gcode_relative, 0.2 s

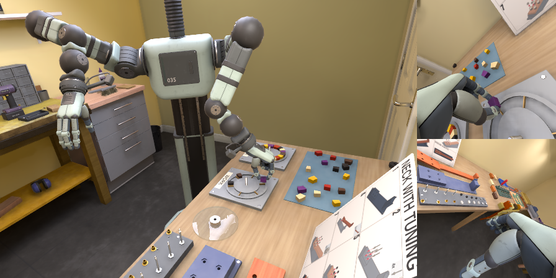R 518 -233 272, 0 0 -100, 100 0 0, 81, tips 13 -10 103, 18 89 104, 3 90 105, -11 90 102. L 447 258 47, 1 -1 -100, -18 -98 0, 6, tips 13 -26 104, 13 -52 105, 6 -38 53, -8 -35 47. Base. Camera 1124 117 526, -90 -3 -43, 1 100 -9

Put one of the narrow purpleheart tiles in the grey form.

T2 G91 G1 X-0.2 Y0.5 Z-9.7 A4.1 B-0.7 C0.7 S0.0
